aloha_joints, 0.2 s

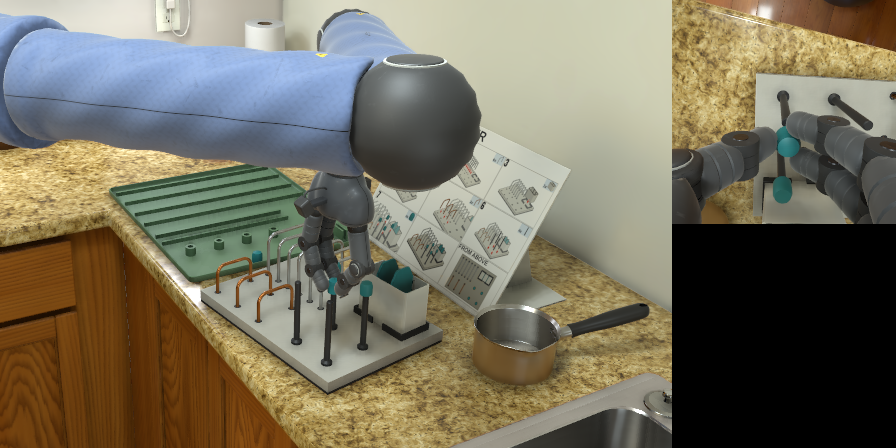R joints 120 81 -123 130 -82 2 61, 510 -493 174, 1 4 -100, 23 97 4, 7, tips 0 -16 176, 15 11 178, -15 16 178. Torso joints 843. Base. Camera -488 -1189 839, 74 52 -43, 59 -81 4
[2.090, 1.409, -2.144, 2.262, -1.438, 0.038, 1.063, 0.05, 0.000, -0.016, 0.176, 0.015, 0.011, 0.178, -0.015, 0.016, 0.178, 0.843, 0.000, 0.000, 0.000]

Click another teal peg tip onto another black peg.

[2.081, 1.419, -2.145, 2.269, -1.430, 0.035, 1.061, 0.00, 0.000, -0.012, 0.175, 0.015, 0.010, 0.177, -0.015, 0.010, 0.176, 0.843, 0.000, 0.000, 0.000]
